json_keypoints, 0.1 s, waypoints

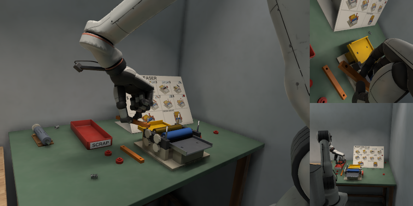R 554 125 127, -21 -13 -97, 57 -82 -1, 1, tips 25 51 154, 27 82 157, 9 64 89, -15 61 79, -31 59 72. Base. Camera -39 358 335, 87 -45 -20, -44 -89 8
{"arm": {"points": [578.9, 140.9, 243.8, 548.1, 134.0, 127.5, 560.2, 116.7, 127.3], "thumb": [24.5, 50.5, 154.3], "index": [26.7, 82.3, 156.6], "middle": [9.3, 63.7, 88.7], "ring": [-14.7, 60.9, 79.4], "little": [-31.1, 59.2, 72.4]}, "base": [0.0, 0.0, 0.000]}

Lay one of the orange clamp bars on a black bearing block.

{"arm": {"points": [571.1, 87.4, 260.3, 537.6, 85.9, 144.6, 545.1, 67.3, 144.4], "thumb": [25.6, 58.9, 150.9], "index": [27.7, 74.1, 152.9], "middle": [9.3, 63.7, 88.6], "ring": [-15.1, 61.4, 78.8], "little": [-30.3, 58.8, 72.9]}, "base": [0.4, -0.5, 0.000]}
